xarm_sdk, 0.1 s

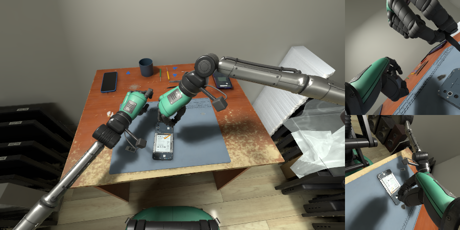R 426 -1 849, 10 -3 -99, -37 93 -7, 0, tips 13 38 124, 21 48 122, 4 54 123, -9 33 67, -19 34 62. L 548 96 825, 73 -26 -63, -52 38 -76, 10, tips 17 -29 107, 18 -65 108, 6 -43 74, -10 -40 66, -21 -40 60. Base. Head 0 44. Camera 148 0 1258, 60 0 -80, 0 -100 0
right.set_servo_cartesian([426.1, -0.7, 849.3, -176.0, 4.6, -157.9])
right.set_gripper_position(0)
right.move_thumb(12.8, 38.2, 124.5)
right.move_index(20.6, 48.1, 122.5)
right.move_middle(4.1, 54.1, 122.8)
right.move_ring(-8.8, 32.6, 67.2)
right.move_little(-19.3, 34.1, 62.4)
left.set_servo_cartesian([548.4, 95.7, 824.6, -129.8, 8.3, -116.4])
left.set_gripper_position(92)
left.move_thumb(17.3, -28.9, 106.6)
left.move_index(17.8, -65.4, 108.1)
left.move_middle(5.9, -43.2, 73.9)
left.move_ring(-9.7, -39.9, 65.8)
left.move_little(-20.9, -39.5, 59.5)
base.move(0.0, 0.0, 0.0)
head.move(0.1, 43.9)

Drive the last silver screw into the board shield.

right.set_servo_cartesian([427.6, -2.6, 848.6, -176.2, 5.2, -133.5])
right.set_gripper_position(4)
right.move_thumb(11.0, 46.1, 121.7)
right.move_index(20.3, 46.6, 122.0)
right.move_middle(4.7, 49.0, 120.3)
right.move_ring(-9.0, 32.6, 66.8)
right.move_little(-18.3, 34.2, 62.6)
left.set_servo_cartesian([548.3, 95.9, 824.2, -129.8, 8.3, -116.4])
left.set_gripper_position(91)
left.move_thumb(17.3, -28.4, 106.8)
left.move_index(17.8, -64.7, 108.0)
left.move_middle(5.8, -43.3, 74.1)
left.move_ring(-9.7, -40.3, 65.1)
left.move_little(-20.7, -39.5, 59.7)
base.move(0.0, 0.1, 0.0)
head.move(0.2, 43.9)
